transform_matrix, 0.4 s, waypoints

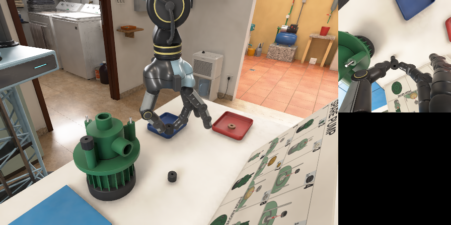R 746 19 165, 4 2 -100, 77 63 5, 18, tips 0 -22 175, 30 98 175, 0 20 178, -30 97 175. Base. Camera 896 -412 467, -29 81 -51, 94 35 3
matrix: -0.631 0.775 0.040 0.746 0.776 0.631 0.023 0.019 -0.007 0.046 -0.999 0.165; gripper: 0.018; thumb: 0.000 -0.022 0.175; index: 0.030 0.098 0.175; middle: 0.000 0.020 0.178; ring: -0.030 0.097 0.175
base: 0.000 0.000 0.000

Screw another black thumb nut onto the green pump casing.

matrix: -0.972 0.234 0.005 0.716 0.234 0.971 0.044 0.003 0.006 0.044 -0.999 0.233; gripper: 0.004; thumb: 0.000 -0.008 0.171; index: 0.030 0.096 0.176; middle: 0.000 -0.001 0.169; ring: -0.030 0.094 0.176
